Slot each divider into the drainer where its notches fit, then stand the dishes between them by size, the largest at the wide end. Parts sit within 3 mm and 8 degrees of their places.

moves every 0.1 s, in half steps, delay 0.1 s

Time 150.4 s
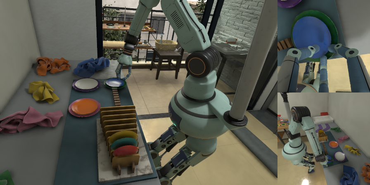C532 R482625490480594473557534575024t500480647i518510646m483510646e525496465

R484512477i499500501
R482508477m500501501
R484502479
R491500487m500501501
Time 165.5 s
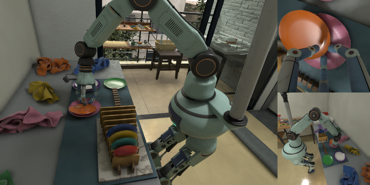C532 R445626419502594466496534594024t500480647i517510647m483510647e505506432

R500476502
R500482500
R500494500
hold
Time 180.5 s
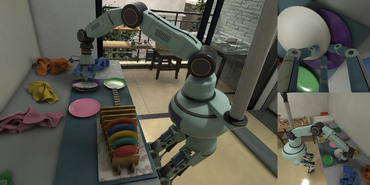C532 R432626476505594466487534593024t500480646i517510647m483510647e498528462

R500476502
R500484500i500499499m500500499
R500494500
hold
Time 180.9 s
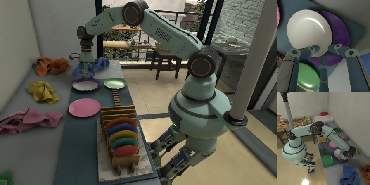C532 R432623476505594466487534593025t500480646i518510647m483510647e499526461

hold
R501494482516500503500
R505488462532500504500
R508482452538500505500
R505484456538500505500
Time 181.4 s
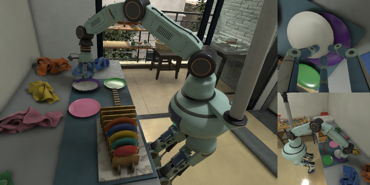C532 R433621473503597477487523596024t500480646i517510646m483510646e501518455

R505488458538500505500
R505490458538500503500
R505490456540500503500
R505492456538500505500
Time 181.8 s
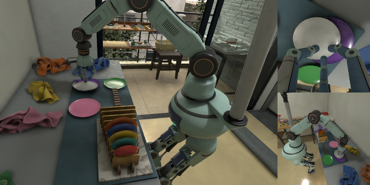C532 R434619464499600505487495599024t500480646i517510646m483510646e505508442

R508492450538500505500
R508494446538500505500
R506496446538500505500
R506500450538500503500
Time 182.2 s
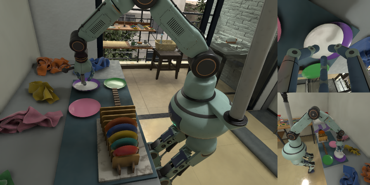C532 R435617456496595530487469594024t500480646i517510646m483510646e507503429

R505502454538500505500
R505508456538500505500
R502520470528500504500
R501532484514500503500
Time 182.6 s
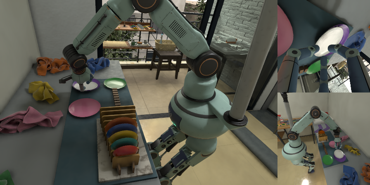C532 R437617445492581558489441580024t500480646i517510646m483510646e505507417

R500524496
R500510500502500500500
hold
hold
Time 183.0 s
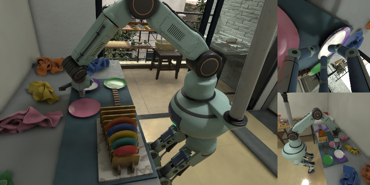C532 R437621443491576564490436576024t500480646i518510646m483510646e502511414

R501508508
R503514516
R501516518
R499516516t500504500i497499500m504498500
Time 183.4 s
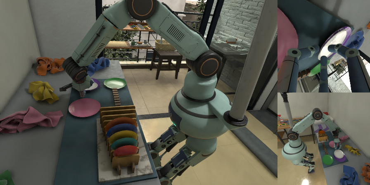C532 R437623444491576564490435576024t500480646i518510646m483510646e502512415

R499512510
R500506504t500504500m504498500
Rt500504500i497498500m504497500
Rt500504500i497498500m504497500
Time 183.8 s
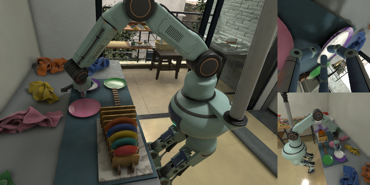C532 R437625447491576564490435576018t500483646i515509646m485509646e501513416

Rt500504500i497498500m504497500
Rt500504500i497498500m504498500
Rt500499500i497498500m504498500
Rt500499500i496498501m505497500
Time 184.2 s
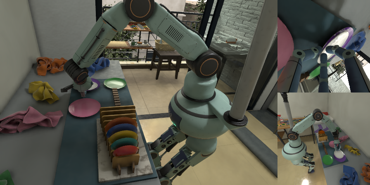C532 R437626447491576564490435576009t500488647i512507646m490506647e500513416

Rm505497500
Ri496498500m505497499
Ri495497499
Rt500504498i494497497m506495496
